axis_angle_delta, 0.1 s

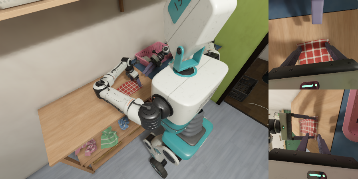R 456 -125 72, 13 83 -55, -8 -54 -84, 36. L 483 -35 16, -1 -25 -97, -100 3 0, 102. Base. Camera -118 419 773, 54 -38 -75, -66 -75 -9

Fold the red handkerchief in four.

right position: 0.0 0.0 0.0
left position: -0.1 0.1 0.2; gripper: 10.2
base: 0.0 0.0 0.0
